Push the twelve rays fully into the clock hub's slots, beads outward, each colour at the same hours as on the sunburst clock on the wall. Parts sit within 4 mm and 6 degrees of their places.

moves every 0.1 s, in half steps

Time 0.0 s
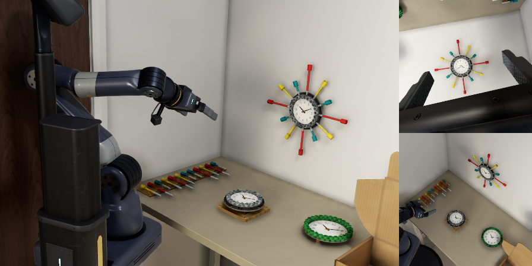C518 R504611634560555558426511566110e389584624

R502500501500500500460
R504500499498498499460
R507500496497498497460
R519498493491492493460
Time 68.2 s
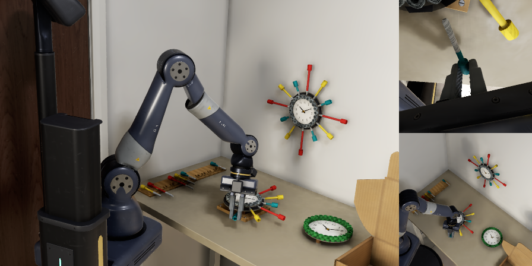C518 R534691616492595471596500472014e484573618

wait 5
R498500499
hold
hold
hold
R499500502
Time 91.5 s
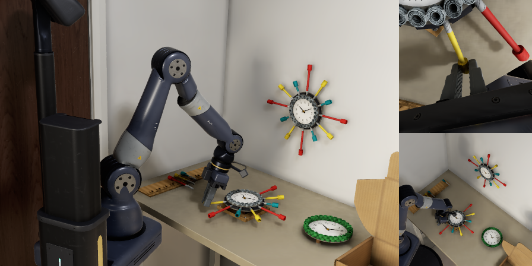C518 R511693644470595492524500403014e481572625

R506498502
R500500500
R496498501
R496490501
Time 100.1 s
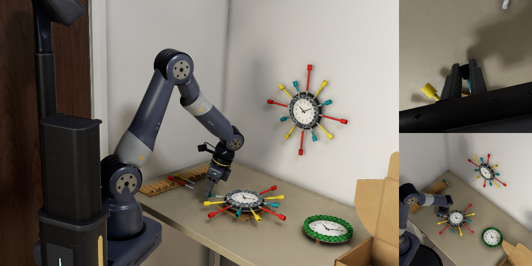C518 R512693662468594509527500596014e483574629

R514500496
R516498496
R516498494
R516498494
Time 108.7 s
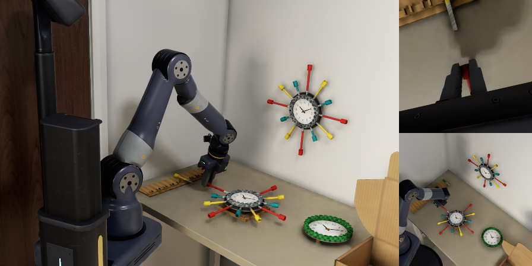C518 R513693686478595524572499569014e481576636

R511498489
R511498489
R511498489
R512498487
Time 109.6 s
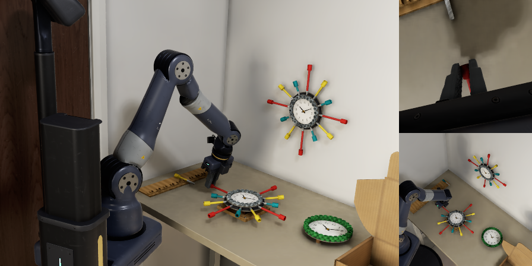C518 R516693683478595524572499569014e482576634

hold
R506498493498500499511
R504498495
hold
R498498499501500498500
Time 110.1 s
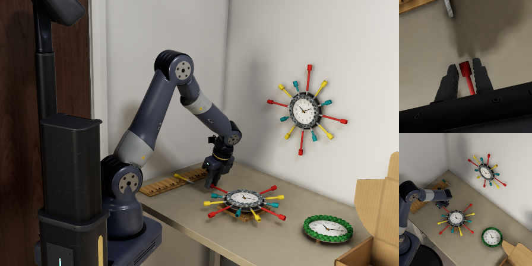C518 R517692682478595523572500569025e483576634

R498492501
R498482501
R495466503
R489456509
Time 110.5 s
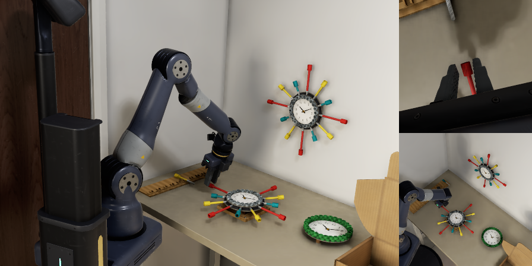C518 R516689683479595523572499569025e480574633

R474456526
R457462544
R434480567
R419500581
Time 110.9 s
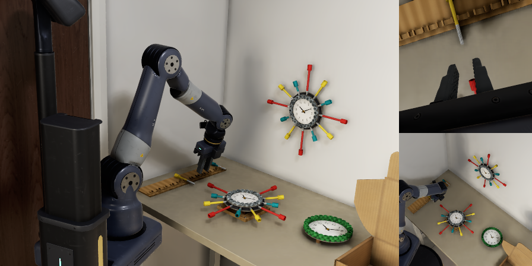C518 R507681692479595523572499569025e472571634

R414518586
R419526581
R437526563
R457522544
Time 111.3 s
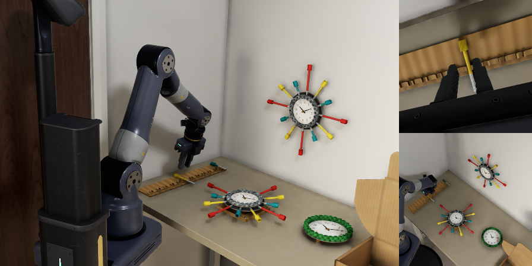C518 R490686709478595523572500569025e468574643

R477514523
R492508508
R498502501
hold
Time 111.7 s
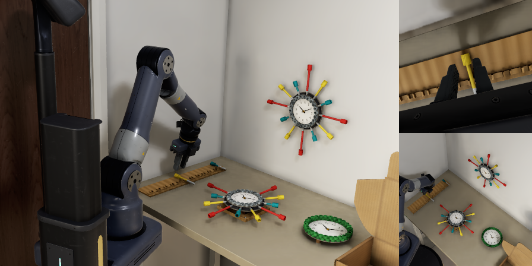C518 R487688712478595523572499569025e468575646

hold
hold
R497516503
R492534506
R490540507
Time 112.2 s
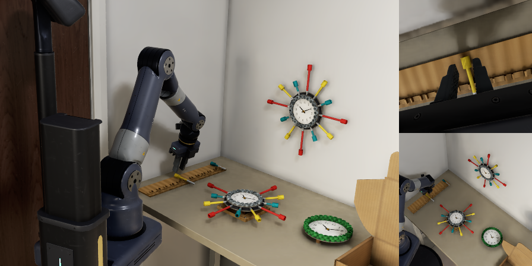C518 R486692713478595523572500569025e469576648

R492534508502500501500
R495526505
R497516503
hold
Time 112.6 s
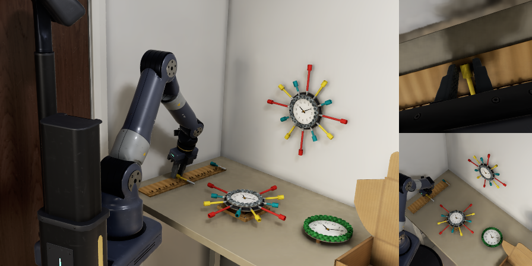C518 R484698715478595524572499569025e470579652

hold
hold
R501498498500502500485
hold
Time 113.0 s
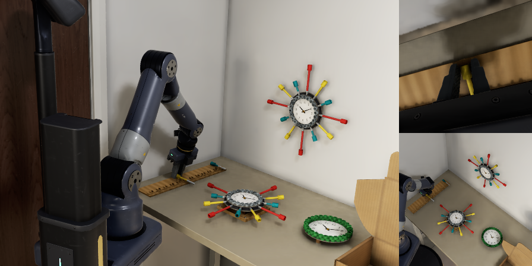C518 R484698715478595524573499569016e470579652

R499498498500500500500
hold
R500500500
R500500500500500500495
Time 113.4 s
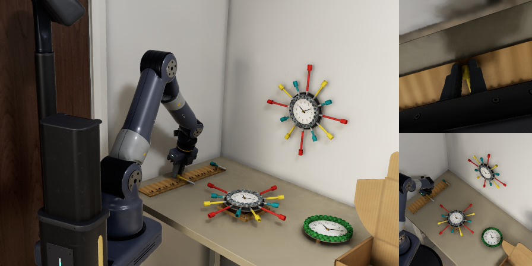C518 R484698715478595524572499569014e470579652

R501498498
R501488498
R501476498
R505456497
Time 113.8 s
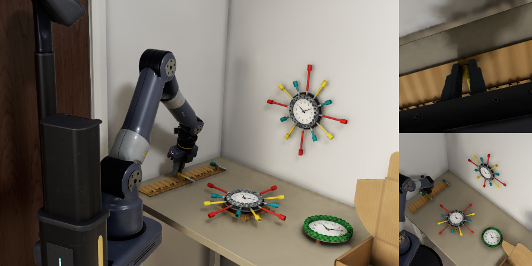C518 R484695715478595524572499569014e469578651

R512442495500502500500
R530440490500510500500
R553448482500520500500
R580468473500532500500
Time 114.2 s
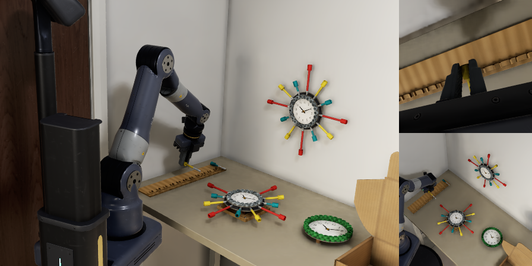C518 R493683712481594526579499561014e468574643

R603484466500540500500
R614496463500544500500
R617500462500544500500
R610504464500536500500
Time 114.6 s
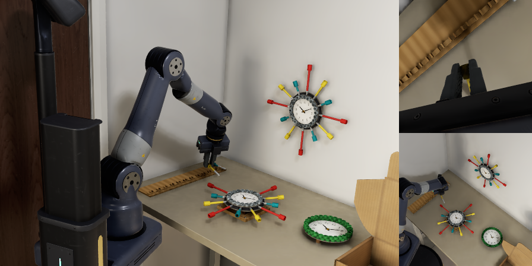C518 R518682704489594531595500533014e475574639

R601508466501524498500
R577518470501514498500
R555528474
R531532478
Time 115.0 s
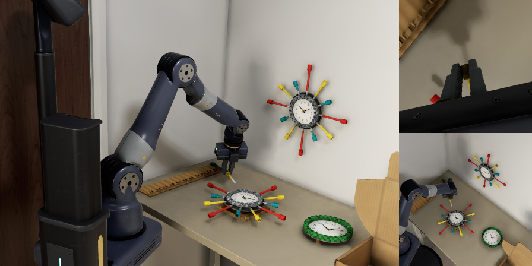C518 R533687698492594532597500524014e484578638

R514532481
R503522488
R500512494
hold
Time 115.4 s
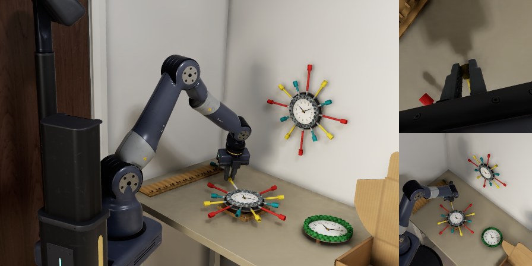C518 R534691696493594532597499524014e487580639

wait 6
R499500498
R500502494
R502504492
R503504490
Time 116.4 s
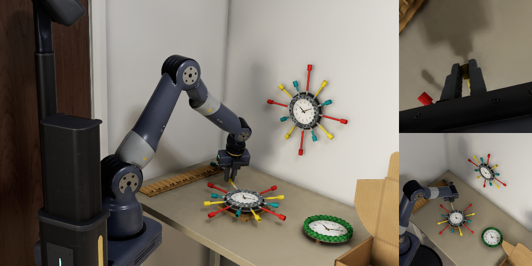C518 R534692695493594532597499524014e488580639

R501504490
R501504490
R501504490
R501504488
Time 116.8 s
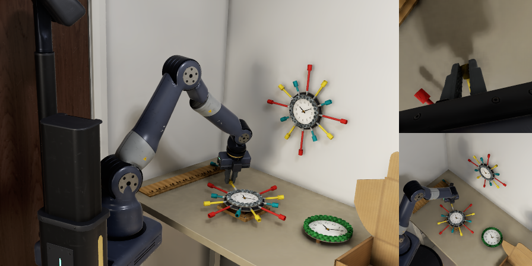C518 R535693693493594532597499524014e488580638

R501502488
R501500488
R502498484
R504498485
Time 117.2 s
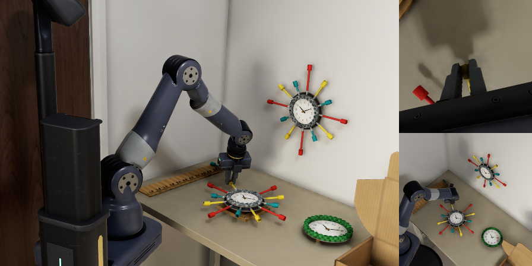C518 R535693691492594533597499525014e488580637

R505498481498502499500
R503498482
R502498484
R502498484
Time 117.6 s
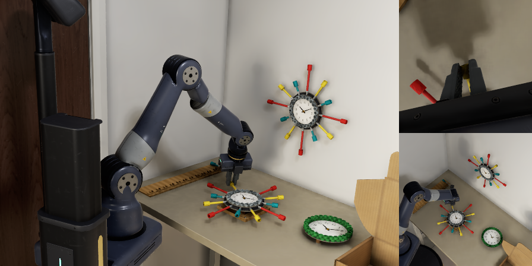C518 R536693689493594533597499524014e489580636

R503498482
R503498482
R502498484
R503498488
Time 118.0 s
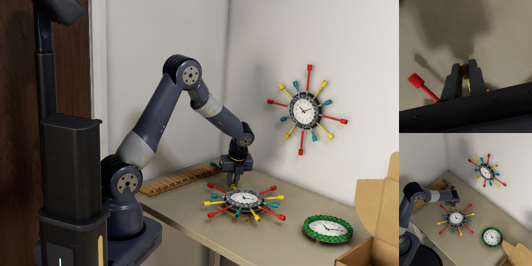C518 R536693686493594533597499524014e489579635

R503498490
hold
hold
R500498494498500499511
hold
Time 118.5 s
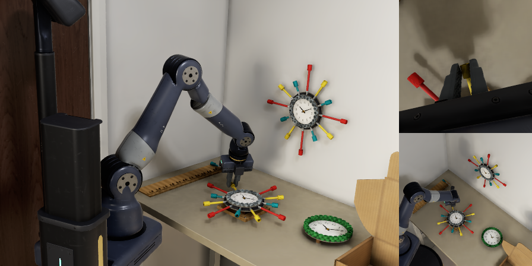C518 R537693686493594532597499524020e489579634

R501498498
R499496502
R499490502
R498482501
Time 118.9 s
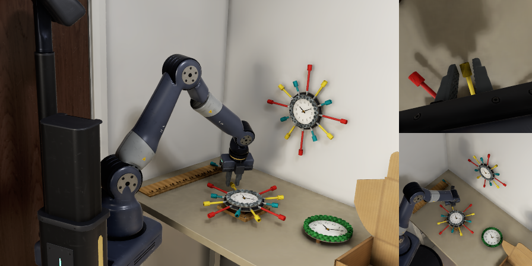C518 R537691686493594532597499524024e488579634

R497468503
R497456510500498500500
R494454529500494500500
R487460553502488501500
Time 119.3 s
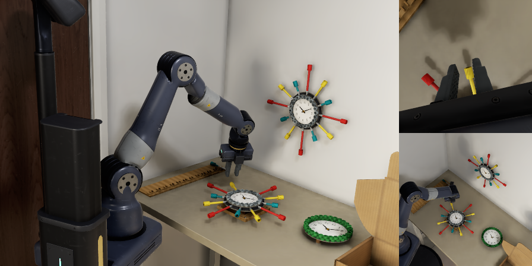C518 R536683691492594532596499527024e485577633

R482476578502482501500
R477490597502476501500
R474498609501472502500
R474500615503468503500
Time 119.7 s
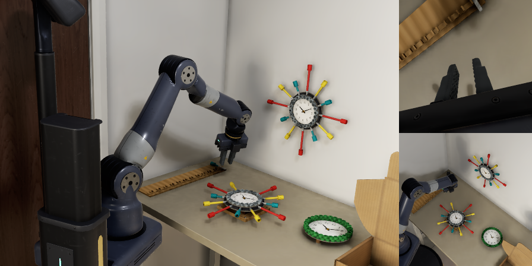C518 R530680712485594530590500544024e485581643

R474506615504468501500
R474510615504468501500
R474518609502472501500
R478524594502476501500
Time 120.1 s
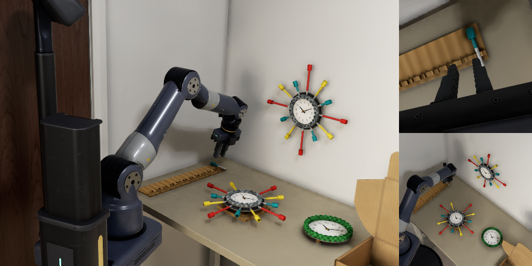C518 R525684737478594527577500563024e489593659

R482526572504482501500
R488522551502490501500
R495512526502496501500
R497506510
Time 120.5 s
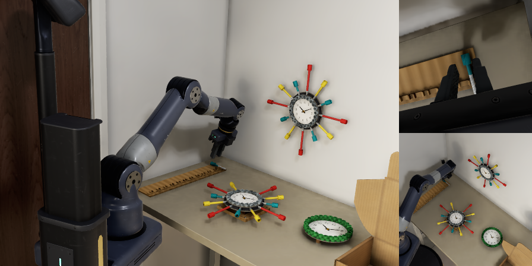C518 R523688746475593526572500569024e490603667

hold
hold
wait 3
R501498496
hold
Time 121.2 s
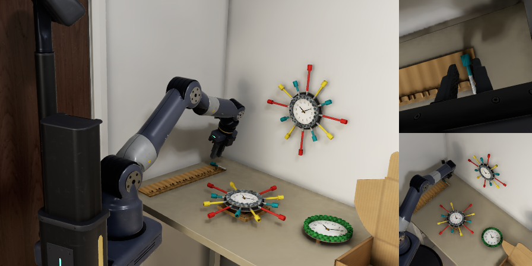C518 R523688746475593527572499569024e490603667

hold
hold
R495516503
R489534509
R487540511
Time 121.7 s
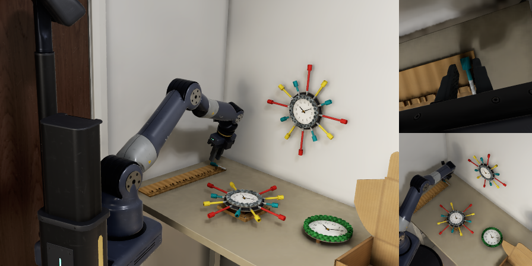C518 R521693748475593527572500569024e490605669

R489534509
R493522504
R495514503
R498506501500498500500
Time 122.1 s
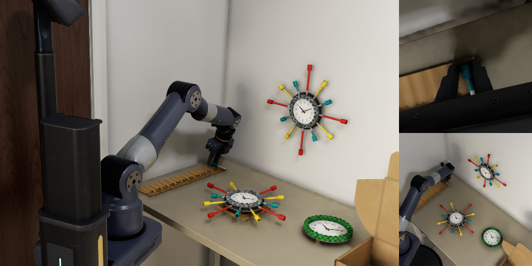C518 R520698749475593527572500569024e490607671

hold
hold
hold
R499498498500500500485
hold
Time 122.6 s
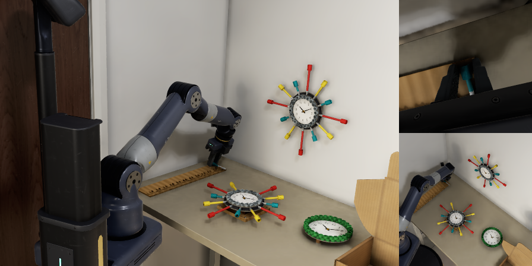C518 R520698749475593526572500570020e490608671

hold
R501498498
hold
R501498498500500500495
R501494498
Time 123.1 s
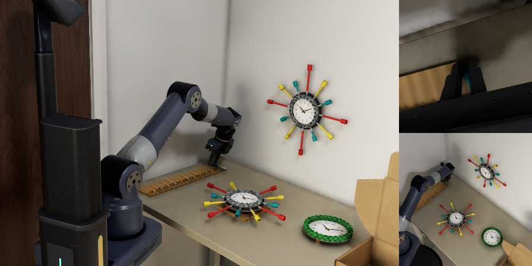C518 R520698749475593526572500570014e490608671

R499484498
R501466496500502500500
R504446493
R512438480500508500500
